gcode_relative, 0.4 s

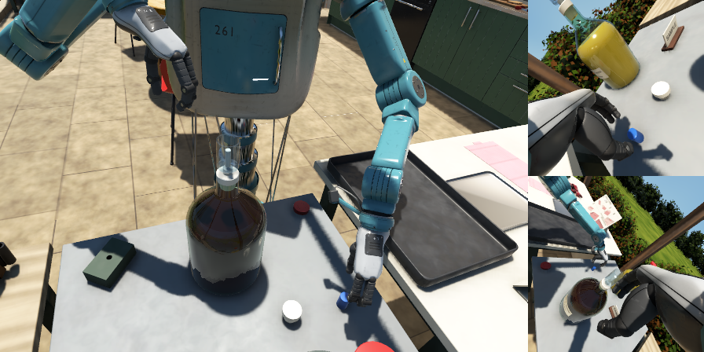R 385 -121 408, 1 -1 -100, 61 79 0, 55, tips 15 11 124, 21 82 125, 4 82 125. L 556 254 88, -1 -1 -100, -99 13 1, 50, tips 15 -15 124, 21 -79 125, 4 -79 125. Base. Camera 886 0 671, -75 9 -66, 4 100 9

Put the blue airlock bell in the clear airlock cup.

T1 G91 G1 X-25.7 Y-36.2 Z-9.5 A0.5 B0.0 C0.2 S55.5
T2 G91 G1 X2.4 Y1.7 Z-13.2 A-0.1 B0.2 C1.7 S49.5
